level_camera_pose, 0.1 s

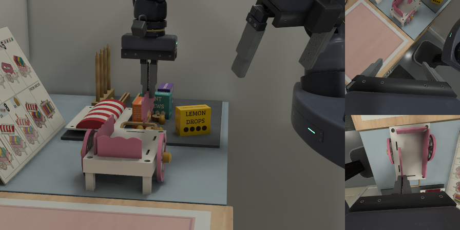R -45 272 1125, -1 100 0, -99 -1 11, 3. L 141 130 718, -25 89 39, 85 0 53, 110. Base. Camera 444, 1 28 96, 100 -2 0
R489568531499600500401499511003 L535532429475589539585500553110 B500500500

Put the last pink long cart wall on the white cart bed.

R490570522500600499401500512000
